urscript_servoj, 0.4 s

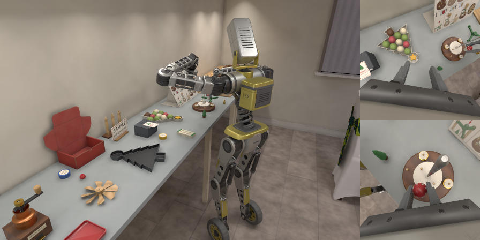R joints 87 37 -98 76 -72 66 -56, 533 -146 117, 1 38 -93, 100 -1 0, 32. L joints 110 61 -85 133 -94 86 63, 398 188 312, 49 -8 -87, -17 -99 0, 50. Torso joints 474. Base. Camera -970 1142 774, 76 -50 -41, -55 -83 -1
servoj([1.5100, 0.6506, -1.7024, 1.3251, -1.2557, 1.1592, -0.9760]) # right
rq_move(181) # right
servoj([1.9256, 1.0620, -1.4792, 2.3140, -1.6376, 1.5062, 1.0973]) # left
rq_move(139) # left
set_torso([0.474])
set_base([0.000, 0.000, 0.0000])

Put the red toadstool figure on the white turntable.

servoj([1.4487, 0.5092, -1.6769, 1.0330, -1.2244, 1.1859, -1.1319]) # right
rq_move(203) # right
servoj([1.9260, 1.0618, -1.4790, 2.3148, -1.6373, 1.5066, 1.0983]) # left
